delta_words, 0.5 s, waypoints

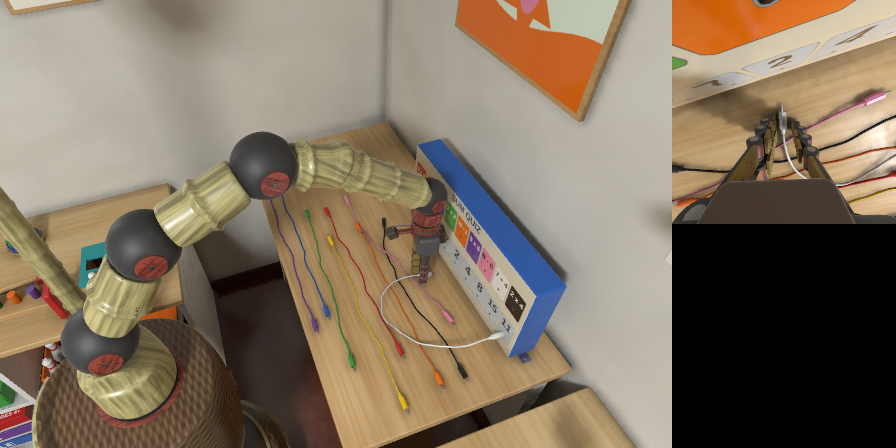R 172 969 733, 3 100 1, 7 1 -100, 24. Camera 989, -4 72 69, 100 6 0

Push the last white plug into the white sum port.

R down 3 away 1 tipaway 0 close 24
